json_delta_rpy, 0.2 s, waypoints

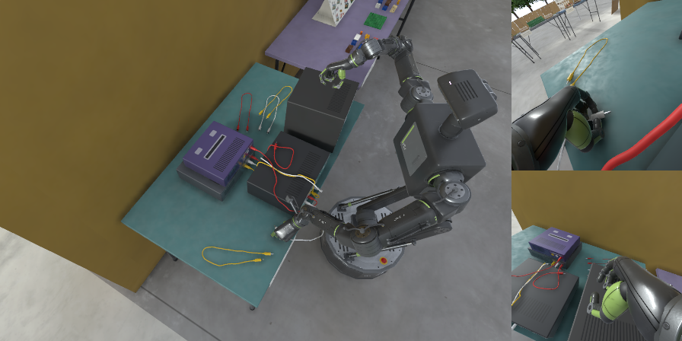R 380 -338 414, 21 37 -91, 87 -50 -1, 11, tips 17 29 106, 17 66 108, 6 44 74, -10 40 66, -21 39 59. L 599 176 -5, 18 -22 -96, -76 -65 1, 0, tips 18 -36 105, 20 -57 107, 6 -44 65, -10 -41 57, -21 -40 52. Base. Camera 700 669 1391, 0 -51 -86, -100 0 0

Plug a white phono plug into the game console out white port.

{"right": {"position": {"x": 0.6, "y": 0.0, "z": -0.2}, "grip": 0.12, "thumb": {"thumb_x": -0.5, "thumb_y": -0.3, "thumb_z": -0.1}, "index": {"index_x": -0.3, "index_y": -0.3, "index_z": -0.1}, "middle": {"middle_x": -0.2, "middle_y": 0.5, "middle_z": -0.2}, "ring": {"ring_x": 0.0, "ring_y": 0.1, "ring_z": -0.2}, "little": {"little_x": 0.0, "little_y": 0.8, "little_z": -1.4}}, "left": {"position": {"x": -0.3, "y": -0.5, "z": 0.6}, "rotation": {"roll": -0.1, "pitch": 0.4, "yaw": 0.0}, "thumb": {"thumb_x": 2.1, "thumb_y": -15.4, "thumb_z": -8.9}, "index": {"index_x": 1.9, "index_y": 16.0, "index_z": -10.1}, "middle": {"middle_x": 0.0, "middle_y": -1.0, "middle_z": -1.8}, "ring": {"ring_x": -1.0, "ring_y": -0.9, "ring_z": -0.8}, "little": {"little_x": 0.1, "little_y": -0.4, "little_z": -1.4}}, "base": {"forward": 0.2, "left": -0.1, "turn_left": 0.0}}
